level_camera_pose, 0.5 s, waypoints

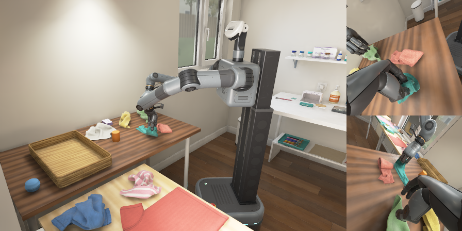R -166 537 1558, 0 100 -1, -16 -1 -99, 40, tips 17 18 124, 26 76 124, 6 75 125, -15 75 121. L -120 576 1265, -5 96 -27, -15 -27 -95, 3, tips 17 -36 123, 24 -55 124, 6 -54 125, -13 -49 121. Base. Camera 1378, 1 36 93, 100 -2 0
R459634640500600499484499401040t500500500i500500500m500500500r500500500 L470644566495596473485473405003t500500500i500500500m500500500r500500500 B500500500

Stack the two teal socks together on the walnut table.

L470645570496588452494452412000t502483494i499509496m500506497
